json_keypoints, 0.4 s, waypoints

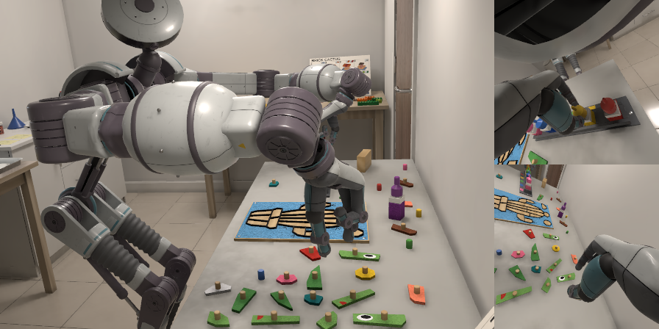R 742 -675 193, 0 0 -100, 62 78 0, 25, tips 21 26 154, 23 89 155, 9 54 93. L 674 269 103, -1 -3 -100, 97 26 -2, 10, tips 22 -37 152, 23 -79 154, 9 -56 78. Base. Camera 766 -1417 557, -21 93 -29, 98 20 -8
{"right": {"points": [742.1, -675.7, 313.2, 728.4, -692.9, 193.2, 756.5, -657.6, 193.3], "thumb": [21.2, 26.2, 153.5], "index": [22.5, 89.4, 154.6], "middle": [8.6, 54.0, 92.8]}, "left": {"points": [675.2, 272.8, 223.1, 688.9, 272.6, 102.9, 659.8, 264.8, 103.4], "thumb": [22.2, -37.2, 152.4], "index": [23.2, -79.4, 154.2], "middle": [9.0, -56.1, 78.2]}, "base": [0.0, 0.0, 0.000]}

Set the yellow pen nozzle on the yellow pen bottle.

{"right": {"points": [742.6, -675.6, 313.8, 728.7, -693.1, 193.8, 757.2, -657.2, 193.9], "thumb": [20.2, 26.0, 152.5], "index": [23.1, 89.2, 154.6], "middle": [8.4, 54.3, 92.1]}, "left": {"points": [674.3, 269.7, 221.8, 681.6, 265.2, 101.7, 663.0, 272.7, 101.9], "thumb": [26.0, -64.7, 142.5], "index": [27.4, -52.0, 144.1], "middle": [9.1, -55.1, 79.0]}, "base": [0.4, 0.3, 0.000]}
